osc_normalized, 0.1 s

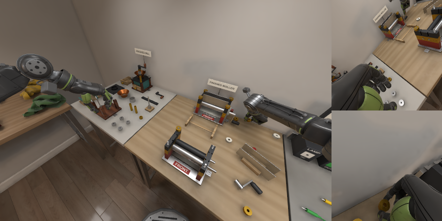R 622 -462 42, 25 3 -97, 9 -100 0, 11, tips 15 28 124, 15 63 125, 6 44 67, -10 41 60, -22 40 54. L 452 306 231, -1 0 -100, -64 77 0, 30, tips 15 -24 125, 21 -69 126, 4 -69 126, -13 -69 122, -27 -71 109. Base. Camera 107 7 553, 74 6 -67, 8 -100 0

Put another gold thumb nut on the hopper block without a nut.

[-0.036, 0.045, 0.024, -0.001, 0.000, 0.111, 1.00, 0.000, 0.000, 0.000, 0.000, 0.000, 0.000, 0.000, 0.000, 0.000, 0.000, 0.000, 0.000, 0.000, 0.000, 0.000, 0.000, 0.000, 0.000, 0.000, 0.000, 0.000, 0.38, 0.000, 0.000, 0.000, 0.000, 0.000, 0.000, 0.000, 0.000, 0.000, 0.000, 0.000, 0.000, 0.000, 0.000, 0.000, 0.000, 0.000, 0.000]
